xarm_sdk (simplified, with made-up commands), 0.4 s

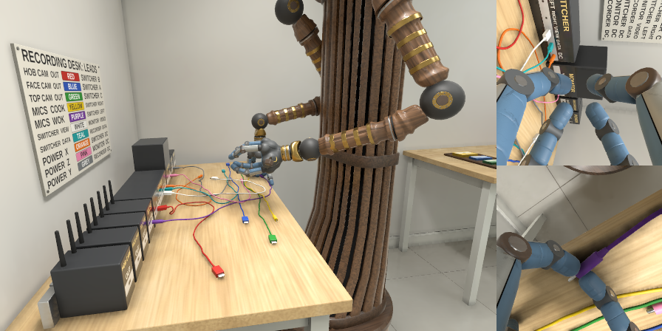R 209 -300 1, 0 -1 -100, 100 2 0, 7, tips 0 -13 162, 129 -1 171, 0 14 162, -135 0 167. L 434 -1 177, 85 -51 -15, 46 56 69, 30, tips 0 25 179, 25 0 179, 0 -25 179, -25 0 179. Base. Camera 764 1042 436, -33 -91 -25, -94 35 -3
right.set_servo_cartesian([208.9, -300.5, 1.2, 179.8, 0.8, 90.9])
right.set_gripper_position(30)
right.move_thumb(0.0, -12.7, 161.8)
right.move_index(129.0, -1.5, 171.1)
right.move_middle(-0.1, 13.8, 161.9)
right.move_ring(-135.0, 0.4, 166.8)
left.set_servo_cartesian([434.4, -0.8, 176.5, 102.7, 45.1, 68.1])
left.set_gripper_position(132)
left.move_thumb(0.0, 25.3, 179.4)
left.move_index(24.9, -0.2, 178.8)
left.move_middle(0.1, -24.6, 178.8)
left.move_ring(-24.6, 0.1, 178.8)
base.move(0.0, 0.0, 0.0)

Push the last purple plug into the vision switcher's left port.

right.set_servo_cartesian([209.9, -300.6, 20.8, 179.8, 0.2, 90.6])
right.set_gripper_position(0)
right.move_thumb(0.0, -10.6, 159.9)
right.move_index(129.0, -0.4, 171.1)
right.move_middle(0.0, 9.2, 159.1)
right.move_ring(-127.0, 0.3, 171.8)
left.set_servo_cartesian([434.5, -0.9, 176.6, 102.7, 45.1, 68.1])
left.set_gripper_position(130)
left.move_thumb(0.0, 25.2, 179.3)
left.move_index(24.8, -0.2, 179.4)
left.move_middle(0.1, -24.5, 179.2)
left.move_ring(-24.8, 0.1, 179.2)
